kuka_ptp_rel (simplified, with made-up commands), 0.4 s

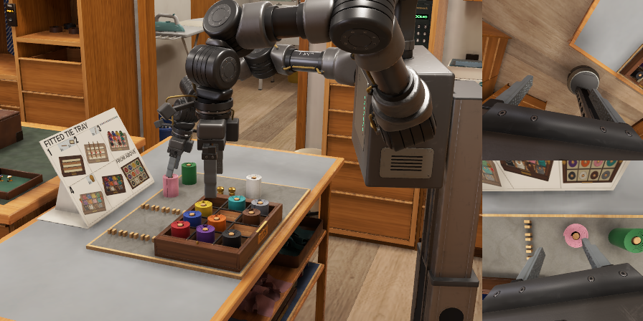R joints 91 36 -125 58 -47 11 -56, 682 -446 117, 26 -1 -97, -7 -100 -1, 72. L joints -22 136 22 103 -72 39 128, 449 472 445, 0 0 -100, 0 -100 0, 110. Torso joints 875. Base. Camera 328 1629 894, 6 -94 -34, -100 -6 0

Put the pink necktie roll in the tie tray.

R: PTP_REL {A1 -1.65, A2 -2.58, A3 -1.94, A4 -10.23, A5 -0.19, A6 7.09, A7 -3.77}
L: PTP_REL {A1 0.17, A2 0.00, A3 0.09, A4 0.27, A5 -0.05, A6 -0.02, A7 0.23}
